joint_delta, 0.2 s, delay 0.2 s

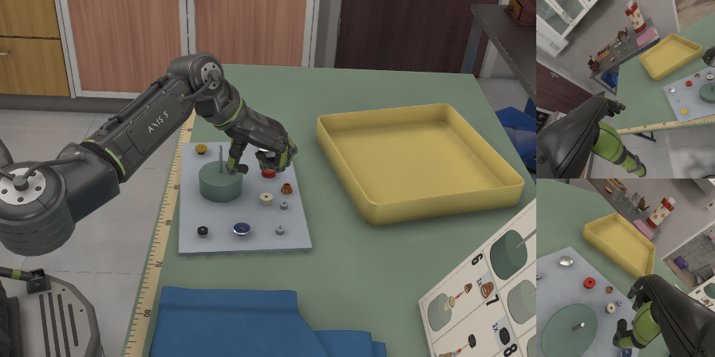R joints 64 60 -56 101 55 -75 43, 552 -334 79, 1 0 -100, 99 -12 1, 25, tips 17 19 107, 16 75 108, 6 43 75, -10 40 66, -22 39 59. L joints 121 19 -81 103 86 -98 83, 427 4 310, 0 0 -100, -100 0 0, 96, tips 15 12 123, 21 -106 124, 4 -106 125, -13 -107 122, -28 -104 102. Torso joints 299. Base. Camera 241 -1106 674, 31 75 -59, 93 -36 4

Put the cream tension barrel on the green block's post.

R461470482468442536535490t500503500i500494499m500500499r500500499l501500500 L501515504507504496493500 B500500500
